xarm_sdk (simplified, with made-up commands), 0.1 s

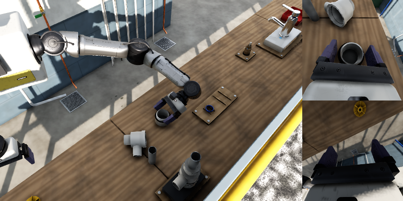R 518 7 233, 0 0 -100, 0 -100 0, 94. L 449 565 58, 5 -88 -47, -100 -5 -1, 78. Base. Camera 934 282 901, -55 26 -80, 43 90 0
right.set_servo_cartesian([517.6, 7.3, 233.3, -180.0, 0.0, 0.0])
right.set_gripper_position(850)
left.set_servo_cartesian([448.9, 565.2, 57.9, -178.9, -62.1, -88.1])
left.set_gripper_position(705)
base.move(0.0, 0.0, 0.0)

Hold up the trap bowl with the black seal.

right.set_servo_cartesian([517.5, 7.4, 233.0, -180.0, 0.0, 0.0])
left.set_servo_cartesian([449.0, 563.1, 64.1, -179.8, -61.9, -87.3])
